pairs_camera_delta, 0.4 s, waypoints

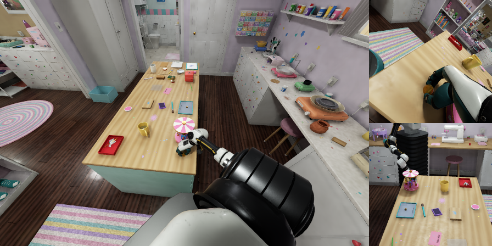R -4 220 875, 0 69 72, -100 4 -4, 20, tips 15 30 124, 23 66 125, 6 66 125, -10 40 61, -21 39 55. Base. Head -44 47. Camera 803, 0 -69 -73

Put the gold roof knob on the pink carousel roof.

position x=+0 y=-8 z=-8 grip=-14 thumb thumb_x=+0 thumb_y=+9 thumb_z=-2 index index_x=-1 index_y=-6 index_z=-1 middle middle_x=+0 middle_y=-4 middle_z=-1 ring ring_x=+0 ring_y=+1 ring_z=-4 little little_x=+0 little_y=+0 little_z=-3 | base forward=+0 left=+0 turn_left=+0.0
